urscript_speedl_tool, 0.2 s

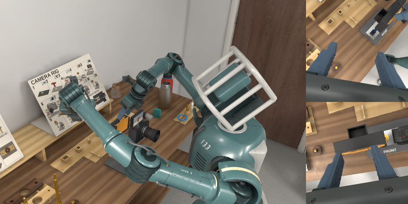R -83 784 1139, -41 90 14, 53 11 84, 47. L -219 678 962, 1 80 61, 100 1 -2, 66. Base. Camera 1120, 3 53 85, 100 -5 0

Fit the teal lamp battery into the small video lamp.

speedl(in_tool([0.062, -0.105, -0.067, 0.32, -0.02, 0.62]), a=5) # right
rq_move(126) # right
speedl(in_tool([0.000, 0.000, 0.000, 0.00, 0.00, 0.00]), a=5) # left
rq_move(103) # left
set_base([0.000, 0.000, 0.00])
